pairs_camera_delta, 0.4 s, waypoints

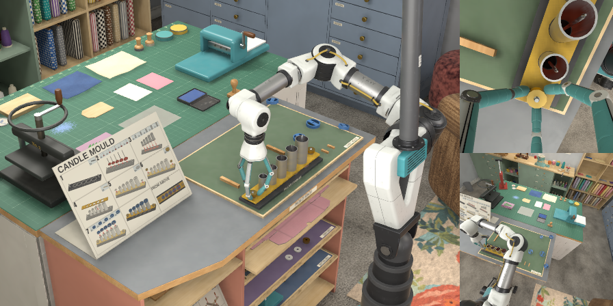R 73 130 2282, 0 84 55, 65 42 -63, 26, tips 0 -18 200, 18 9 200, -17 10 199. Base. Camera 2275, 1 -83 -55

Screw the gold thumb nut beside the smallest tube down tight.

position x=+0 y=+1 z=+0 rotation rx=-0.2 ry=+13.9 rz=+9.1 grip=-19 thumb thumb_x=+0 thumb_y=+25 thumb_z=-11 index index_x=-35 index_y=-17 index_z=-15 middle middle_x=+32 middle_y=-20 middle_z=-15 | base forward=+0 left=+0 turn_left=+0.0
